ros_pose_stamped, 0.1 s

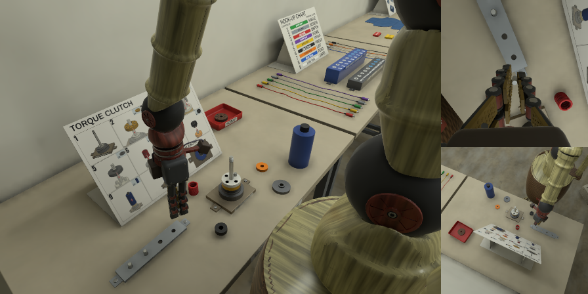R 438 51 88, 1 1 -100, 93 -36 0, 8. Base. Camera 31 339 638, 53 -60 -60, -76 -65 -2
pose: {position: {x: 0.4384, y: 0.0510, z: 0.0877}, orientation: {x: -0.826, y: -0.564, z: -0.006, w: 0.002}}
gripper: {position: 0.0082}
base: {forward: 0.0000, left: 0.0000, turn_left: 0.000}

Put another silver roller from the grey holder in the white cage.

pose: {position: {x: 0.4315, y: -0.0041, z: 0.0981}, orientation: {x: -0.826, y: -0.564, z: -0.002, w: -0.002}}
gripper: {position: 0.0005}
base: {forward: 0.0002, left: -0.0001, turn_left: 0.000}
